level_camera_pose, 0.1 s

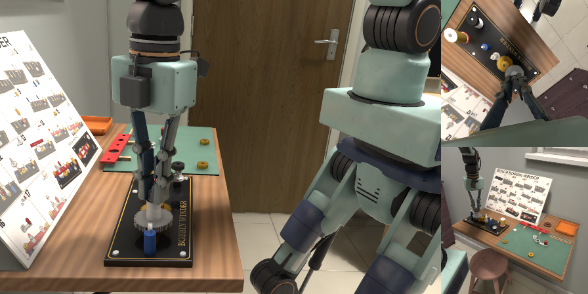R -79 247 475, 0 100 0, 90 0 -44, 13. Base. Camera 1137, 3 35 94, 100 -7 0
R480562369500600500590500456013 B500500500

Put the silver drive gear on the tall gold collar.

R480562369500600500590500456009
